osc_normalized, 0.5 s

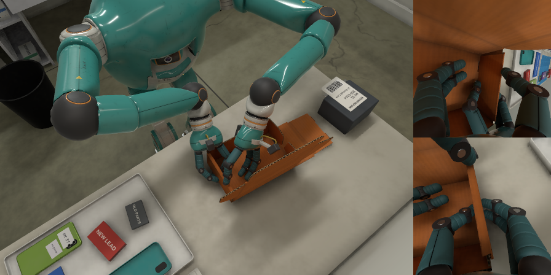R 539 -98 22, 67 -17 -72, -24 -97 0, 4, tips 0 -15 145, 12 5 144, -12 7 145. L 584 -62 59, 35 -57 -75, 4 -79 61, 61, tips 0 42 145, 12 -36 146, -12 -35 146. Base. Camera 820 -270 794, -45 24 -86, 55 84 -5

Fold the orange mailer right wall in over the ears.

[0.000, 0.000, 0.000, 0.000, 0.000, 0.000, 1.00, 0.000, -0.089, 0.049, 0.000, 0.061, 0.035, 0.000, 0.065, 0.038, 0.000, 0.000, 0.000, 0.000, 0.000, 0.000, 0.31, 0.000, -0.055, -0.002, 0.000, 0.000, 0.000, 0.000, 0.000, 0.000, 0.000, 0.000, 0.000]
